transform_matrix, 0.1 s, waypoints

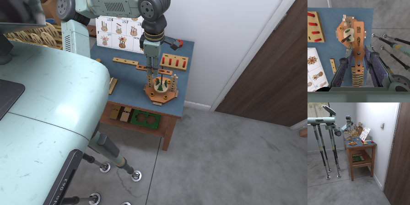R 439 -224 1072, 0 0 -100, -100 0 0, 32. Base. Camera 11 -328 1541, 50 12 -86, 24 -97 0
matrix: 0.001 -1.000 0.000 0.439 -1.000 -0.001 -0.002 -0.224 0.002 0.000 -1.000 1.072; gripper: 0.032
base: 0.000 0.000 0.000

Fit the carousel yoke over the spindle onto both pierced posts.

matrix: 0.009 -1.000 -0.001 0.443 -1.000 -0.009 0.003 -0.227 -0.003 0.001 -1.000 1.072; gripper: 0.023
